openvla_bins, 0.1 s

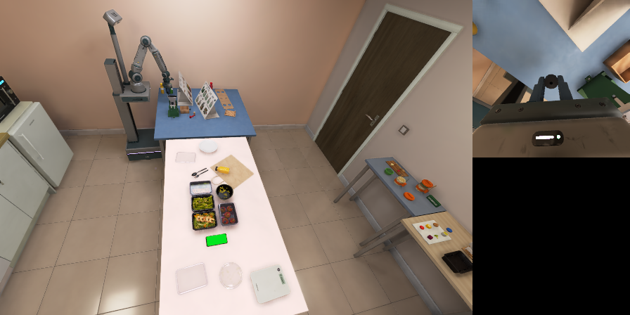R -825 -785 2385, -13 68 72, 86 44 -26, 25. Base. Camera 1430, 13 -68 -72

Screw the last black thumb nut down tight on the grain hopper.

134 131 117 126 138 138 36 128 128 128
